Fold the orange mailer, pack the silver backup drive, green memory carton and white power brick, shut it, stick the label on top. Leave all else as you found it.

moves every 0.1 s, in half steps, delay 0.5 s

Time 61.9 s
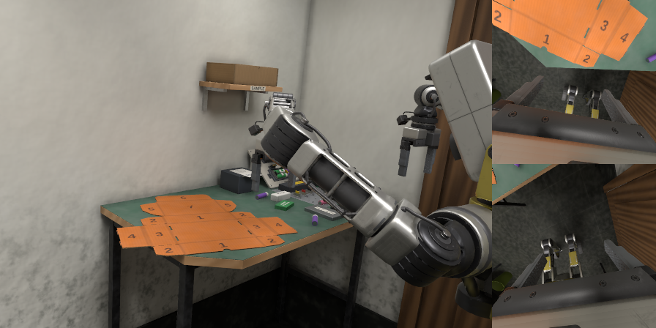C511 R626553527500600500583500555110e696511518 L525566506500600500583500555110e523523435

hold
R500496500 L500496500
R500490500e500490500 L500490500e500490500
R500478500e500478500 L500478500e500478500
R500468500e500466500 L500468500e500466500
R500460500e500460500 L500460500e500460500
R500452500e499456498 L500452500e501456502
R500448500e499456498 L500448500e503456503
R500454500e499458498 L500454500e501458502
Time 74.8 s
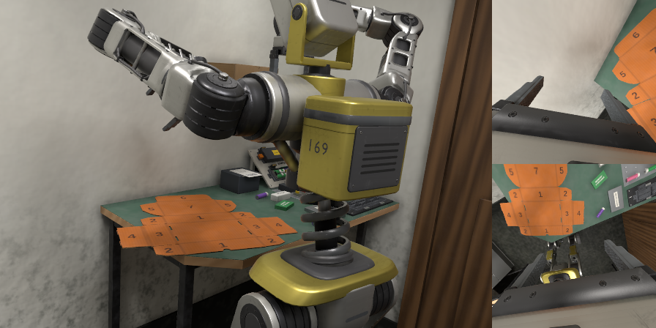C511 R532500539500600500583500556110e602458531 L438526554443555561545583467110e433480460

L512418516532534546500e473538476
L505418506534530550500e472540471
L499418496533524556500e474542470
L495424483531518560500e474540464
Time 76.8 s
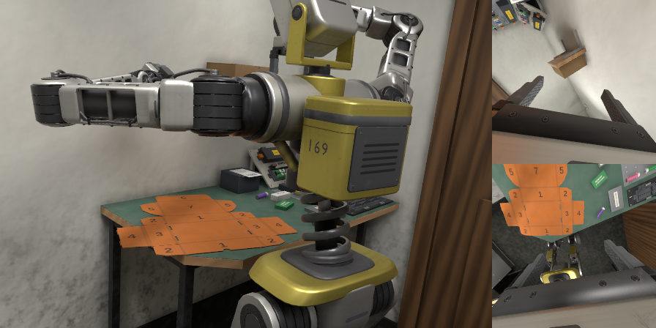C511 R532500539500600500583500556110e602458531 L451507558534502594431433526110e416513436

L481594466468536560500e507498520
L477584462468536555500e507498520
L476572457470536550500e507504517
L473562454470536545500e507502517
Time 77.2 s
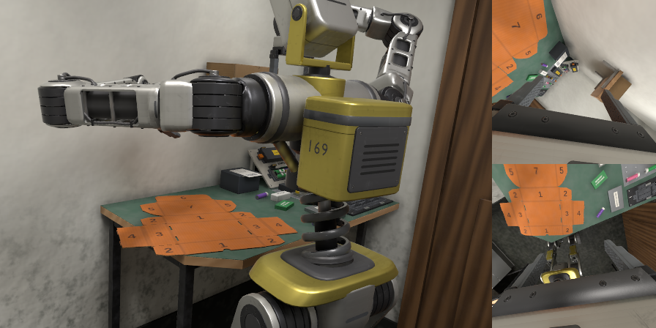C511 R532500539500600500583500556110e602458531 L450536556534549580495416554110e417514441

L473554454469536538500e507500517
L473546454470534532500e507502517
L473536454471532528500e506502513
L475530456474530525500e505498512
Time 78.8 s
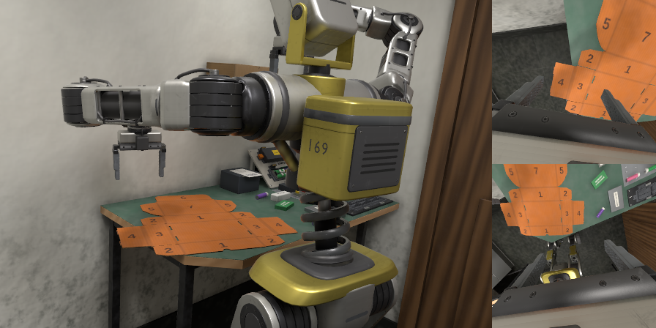C511 R532500539500600500583500556110e602458531 L431571525501600502592499540110e422515452

R480540496494522505500e496518517 L492528518500500500491
R462578493488544511500e492532531 L485556534500500500460
R455594494485552513500e493530528 L486572536500500500460
R455592491485554513497 L490570528501500502460
R455590489486554512500 L495570515501500502460
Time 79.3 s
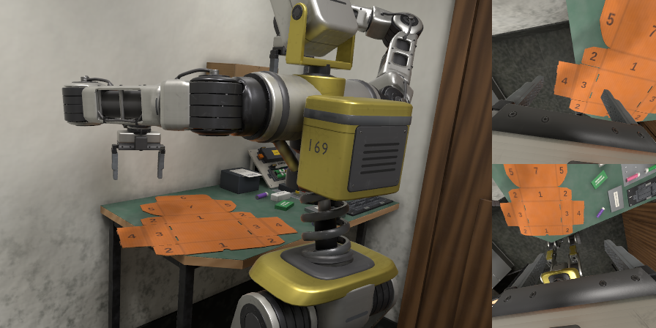C511 R532500539500600500583500556110e602458531 L431571524500600500592500538110e422515452

R455590491486552512500 L496570511500500500461
R457590493485552513500e487534527 L496570511
R457590493485552513500 L498562510
R457590493484552512500e478540530 L500538506
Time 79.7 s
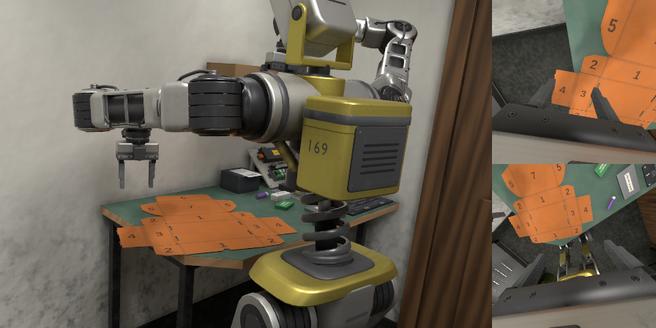C511 R525514538493600494594509533110e601463536 L429581530500600500592500538068e426519458

R454588493480550510500e472546532
R455590491477548510500e470554532
R457590493475548508497e467558529
R457590493473548508500e463556525
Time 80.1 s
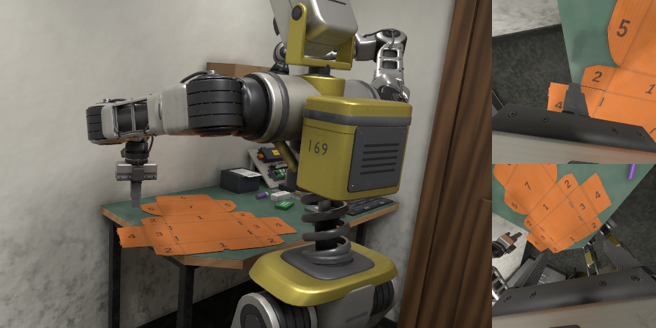C511 R514536536479597488597520486107e596471543 L428598533500600499592500538000e432528463

R455588494473548508500e467566523
R455588494474548507500e465566520
R455588494474546507500e461564516 L500500500
R458586494478538506500e462560512
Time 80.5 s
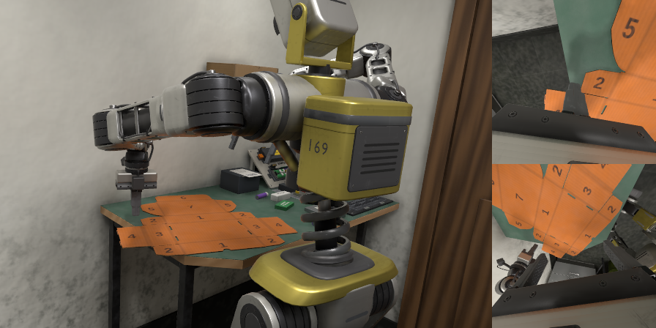C511 R505556534467593483583520449107e589482550 L428601533500600500592500538000e433529464

R461582492483530505497e467568508
R464576492487520503500
R465570491494512502500
R467566489498508501500
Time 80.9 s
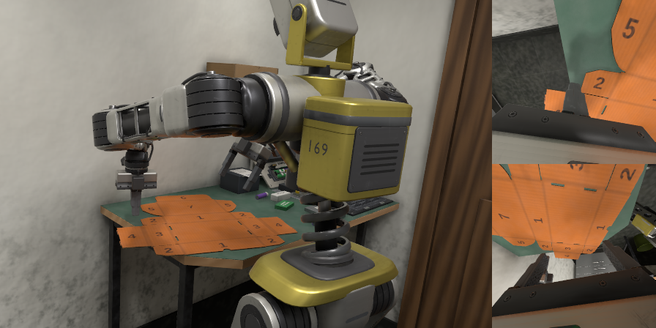C511 R495576532455587478558510419104e581496554 L427601533500600500592500538000e433528464

R472562490498504501500
R485548495
R494530500
R500522500
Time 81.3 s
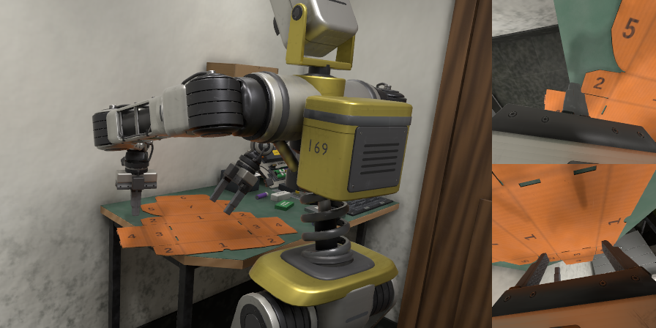C511 R488592531449583477542501409101e575507555 L428601533500600500592500538000e433529464

R500520500
hold
hold
hold
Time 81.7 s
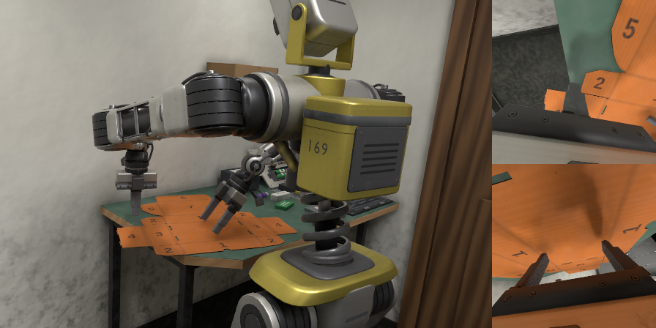C511 R482605529447582478539500408101e566516553 L427601533500600500592500538000e433528464

R502518499
hold
hold
L498502501
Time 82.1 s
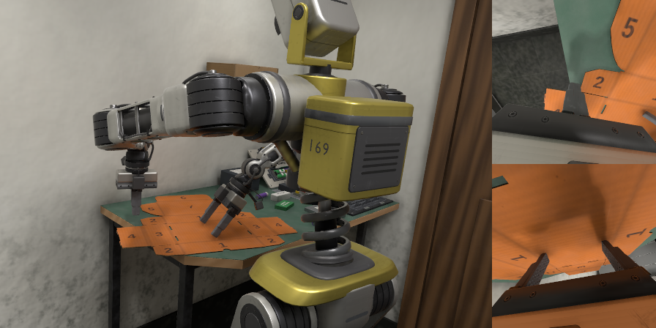C511 R482606529446581478539500408101e566517553 L428601533500600500592500538000e433528464

L497502503
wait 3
L501524502
L501544502
L504540502
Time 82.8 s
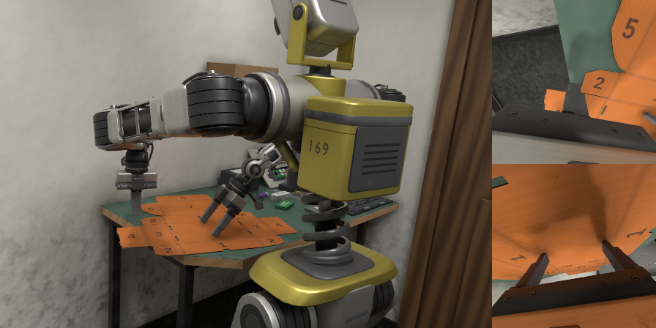C511 R482606529446581478539500408101e566517553 L427601533500600500592500538000e433529464

L503522503
L508508506
L514502507
L514492507
L508478503
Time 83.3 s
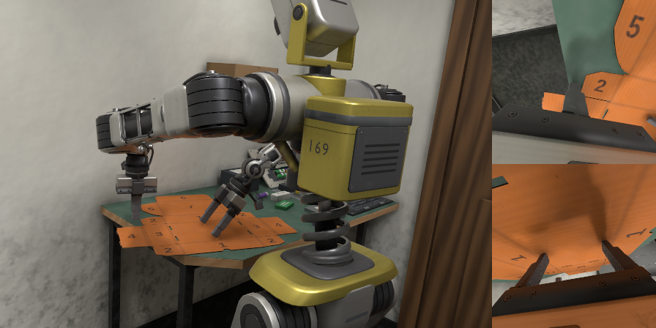C511 R482606529446581478539500408101e566517553 L428607533500600500592500538000e435532465

L512468505
L517462507
L526458512
L537456515
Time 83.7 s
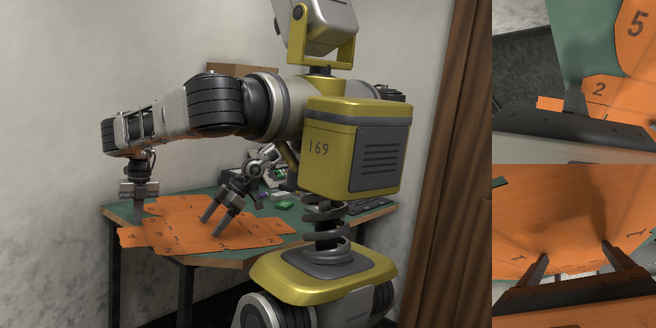C511 R482606529446581478539500408101e566517553 L430608534500600500592500538000e436532466

L555460523503500492500
L569470530505500485500
L577490533507500481500
L574504533508500482500
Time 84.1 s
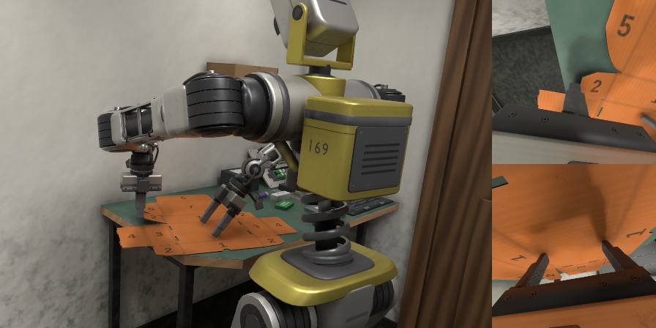C511 R482606529446581478539500408101e566517553 L431602535499600500592501539000e434529465

L570528532508500482500
L562546528508500482500
L544556520505500488500
L526556512503500492500
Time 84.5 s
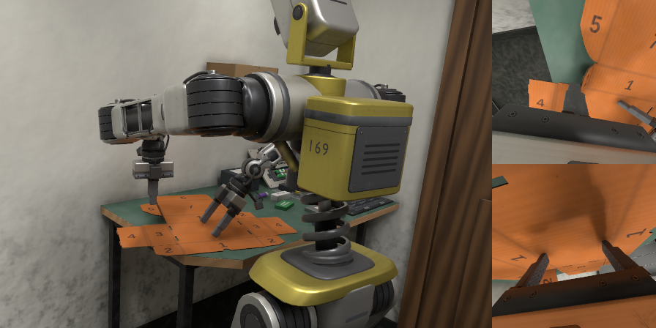C511 R482606529446581478539500408101e566517553 L443593540506600502592494539000e436526468

L511544506
L503524500500500500500
L501486483497500505500
L500454460494500511500
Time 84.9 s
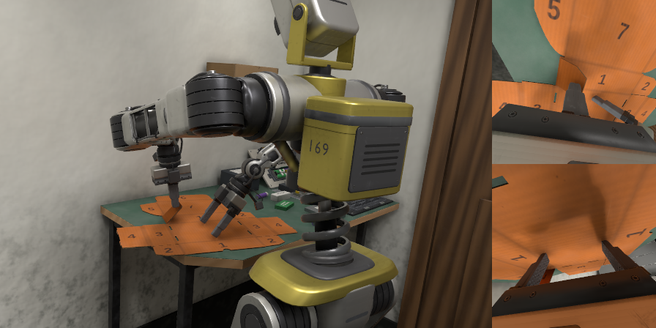C511 R482606529446581478539500408101e566517553 L458599546518598508590480538000e443532472

L486448438492500521500
L472466423488500526500
L456486422490500522500
L441494427493500514500
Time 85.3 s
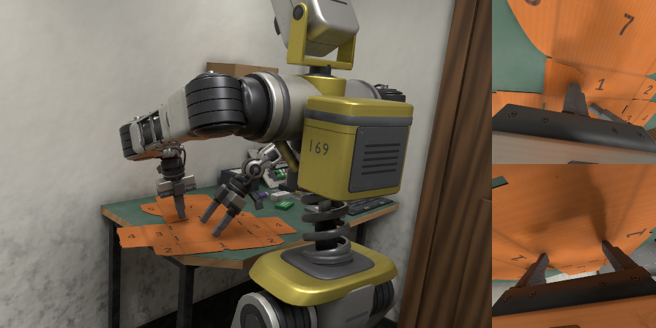C511 R482606529446581478539500408101e566517553 L460606547520598509590478538000e445535472

L429500434495500507500
L424504441
L423504445
L424504447
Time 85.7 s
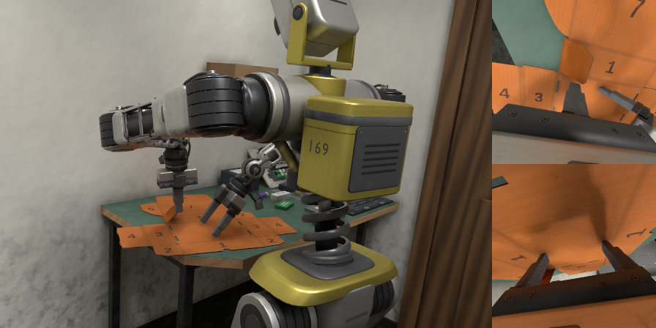C511 R482606529446581478539500408101e566517553 L457597532504600502592495538000e431528462

L425506448
L427508447
L434526455
L444544464
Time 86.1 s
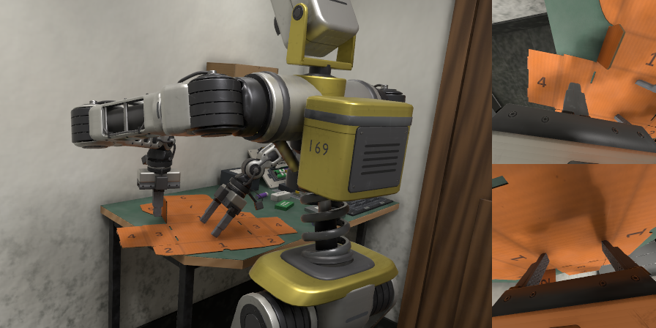C511 R482606529446581478539500408101e566517553 L444596520499600500592500539000e424526452

L467548481
L490544495
L503532503
L505520503
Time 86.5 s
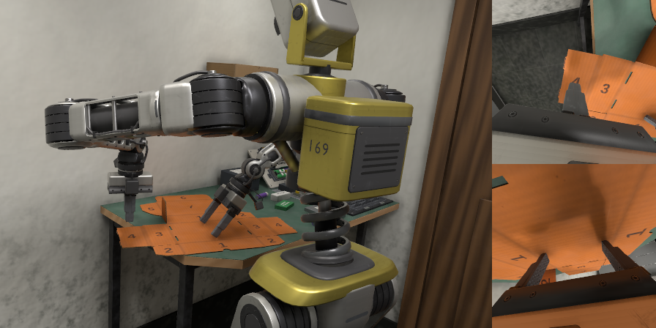C511 R482606529446581478539500408101e566517553 L427597508500600500592500539000e418525439

L509508508
L514502509
L511490506
L508480503
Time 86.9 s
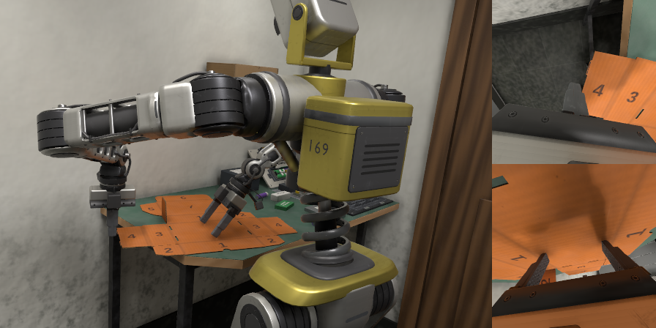C511 R482606529446581478538500408101e566517553 L420607503500600500592500538000e418529435

L511470506
L517464507
L523458511
L534454515
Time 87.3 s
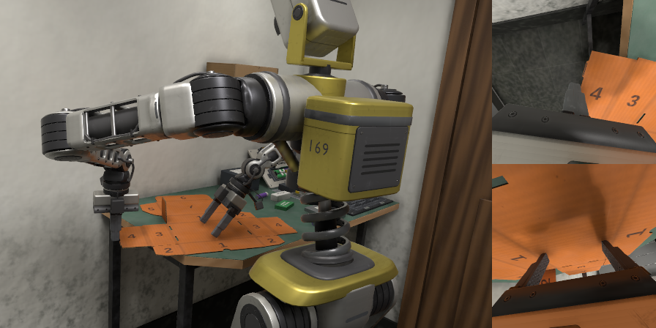C511 R482606529446581478538500408101e566517553 L422609504500600500592500539000e419529437

L547458520503500492500
L555468523505500488500
L559482525505500485500
L558494524505500488500
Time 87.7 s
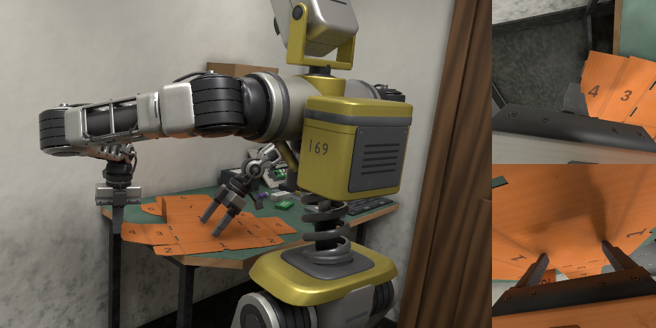C511 R482606529446581478539500408101e566517553 L423602505498600500592502539000e418526436

L537486500498500501500
L520472472493500514500
L516484446
L523508432497500503500
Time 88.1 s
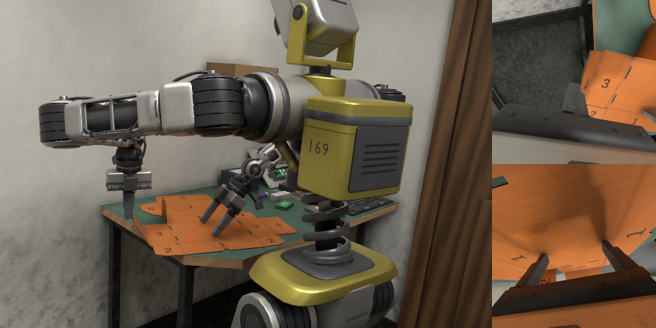C511 R482606529446581478539500408101e566517553 L433593508503600502592496539000e418524438

L523532432
L522546441
L522560449
L517562459
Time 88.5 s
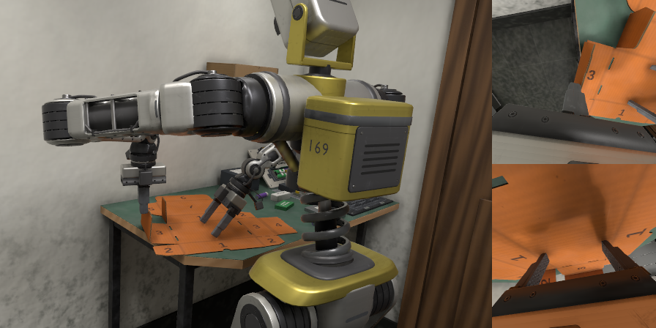C511 R482606529446581478538500408101e566517553 L440589507501600501592498539000e418522439

L509540476500500500500
L502514493
hold
hold
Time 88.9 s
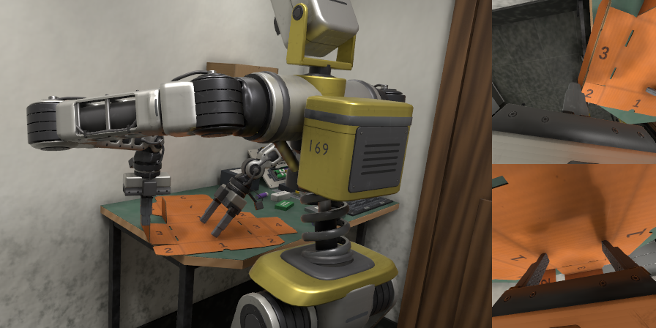C511 R482606529446581478539500408101e566517553 L445596492500600500592500539000e416525427

L500518503
L500536503
L501532502
L504518502
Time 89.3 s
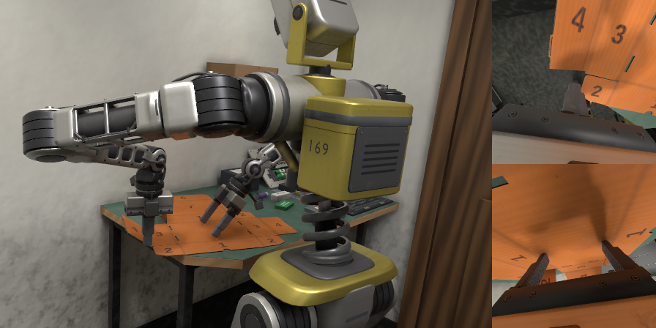C511 R482606529446581478538500408101e566517553 L447603487500600500592500539000e416527425

L508508506
L512502508
L511490506
L508478506
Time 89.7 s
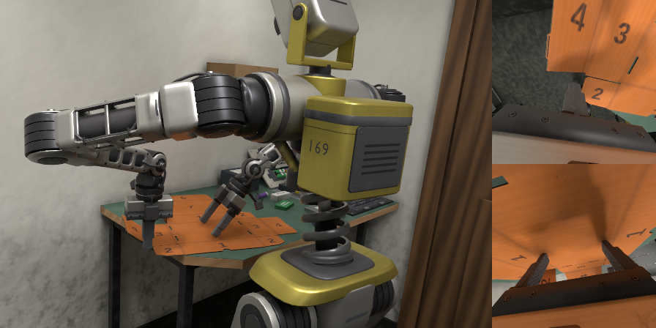C511 R482606529446581478538500408101e566517553 L447608487500600500592500539000e417530426

L512466508
L516460510
L525454513
L536452517
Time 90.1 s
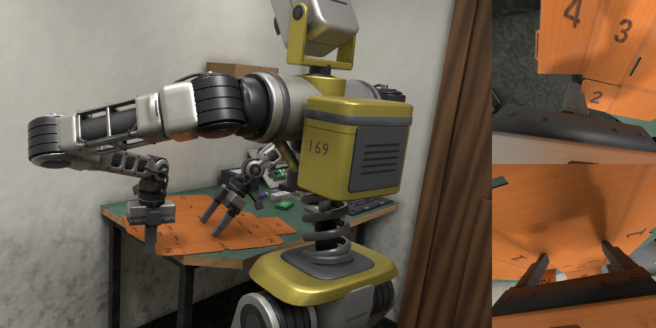C511 R482606529446581478538500408101e566517553 L449609488500600500592500539000e418530428

L551458525503500492500
L563470530508500485500
L573488532508500482500
L576504532507500481500
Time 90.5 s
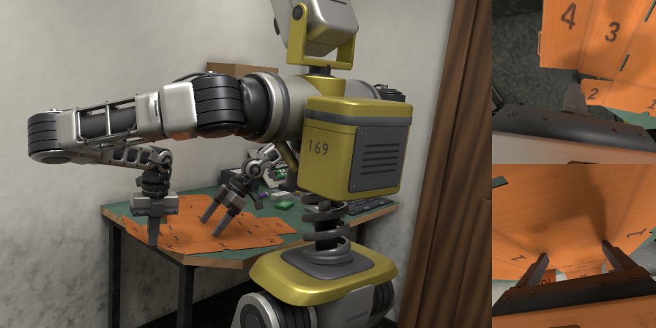C511 R482606529446581478539500408101e566517553 L451601489499600499592501539000e417527429

L570528532507500481500
L562546528508500482500
L544556520505500488500
L526556512502500493500
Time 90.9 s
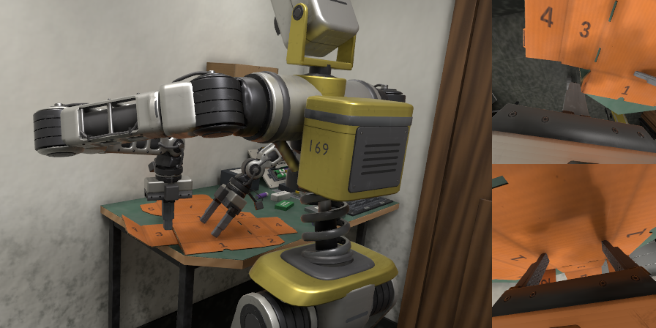C511 R482606529446581478539500408101e566517553 L462593494506600503592494539000e418528435

L511544506
R502514499 L501522504
R502494499 L493480514499494498500
R504472502503496497475 L487446525497484497500
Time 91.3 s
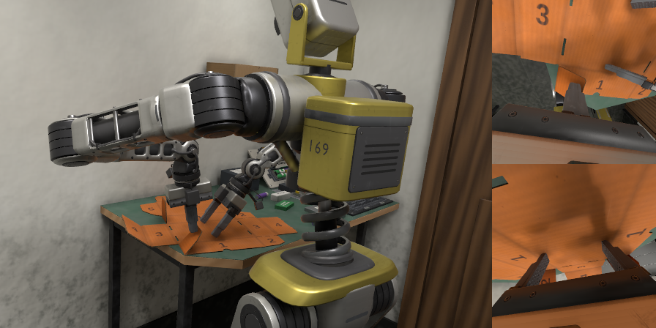C511 R482606529446581478539500408101e566517553 L476598499517598507591481538000e421533440

R527458527513482497500 L492448533494464490500
R553462552524466495460 L500474537490446482500
R564472561530454492477 L503490543487438479500
R564478561530446489468 L503494543489436478514
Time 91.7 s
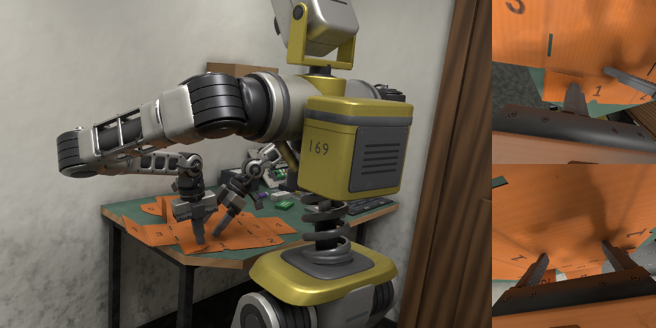C511 R482606529446581478539500408101e566517553 L479605501521598508590478539000e424537442

R557484556529440488500 L506500540487438476500
R550492554526438488479 L509504540485438476537
R546498553525436486500 L510510539482440476500
R546502550525436486495 L513514539479442476529
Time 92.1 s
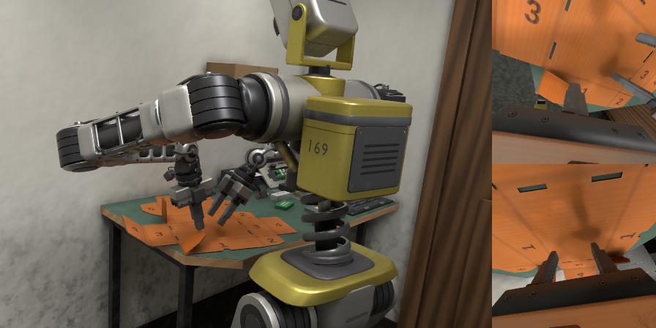C511 R490599536453586480554510417052e576510555 L478597509527596509571474565000e424536444

R544502550525436486500 L513516536479442476500
R544500550524436485500 L515516538479442476529
R543500552524436485500e494484500 L516524539479442473500
R543506555522438486500e494486500 L517532538479446473500
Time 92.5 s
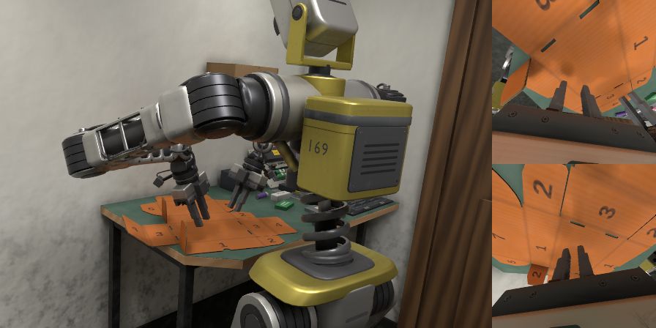C511 R500596547468593481583517446005e580509555 L479597517537592514534473590042e426539445

R540524558518446487500 L513532524487468482500
R535538558515456490500 L505526509498490494500
R520528535508474493500 L500522500
R508510512503492497500 L499522498
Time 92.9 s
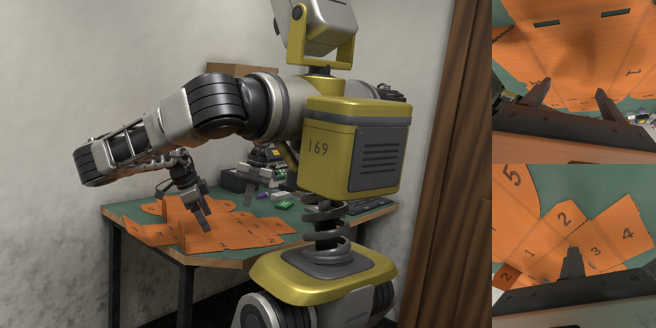C511 R512596559489599489599511501000e580506555 L483600526548586518481490598100e432546449

hold
hold
hold
hold
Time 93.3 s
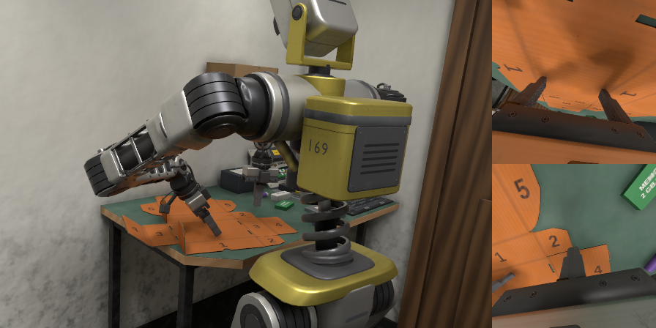C511 R519600570499600499594502535000e579507555 L485606531553582522461500592099e435549450

R498502501
R497502503
hold
hold
